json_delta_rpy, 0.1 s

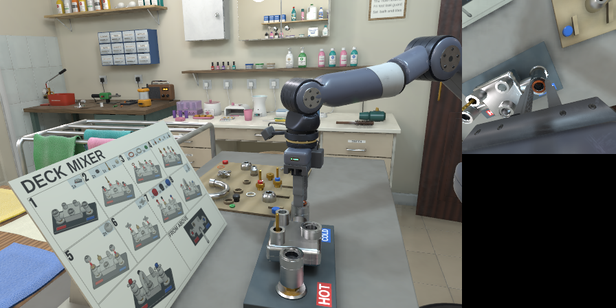R 577 416 102, 0 0 -100, -7 -100 0, 27. Base. Camera 476 1126 416, 33 -90 -28, -94 -33 -4

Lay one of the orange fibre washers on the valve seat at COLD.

{"arm": {"position": {"x": 0.1, "y": -0.1, "z": -0.3}, "grip": 0.39}}
